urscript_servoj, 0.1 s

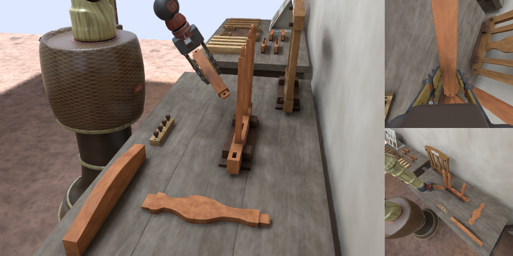R joints 9 4 45 119 -64 -25 -66, 491 35 147, 43 31 -85, 71 46 53, 39. Torso joints 208. Base. Camera 893 -1063 553, -35 81 -47, 92 39 -2
servoj([0.1553, 0.0735, 0.7769, 2.0731, -1.1085, -0.4350, -1.1553])
rq_move(180)
set_torso([0.208])
set_base([0.000, 0.000, 0.0000])

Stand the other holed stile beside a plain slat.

servoj([0.3362, 0.1511, 0.6893, 2.0940, -1.2376, -0.5801, -1.0050])
rq_move(198)
set_base([0.000, 0.000, -0.0001])
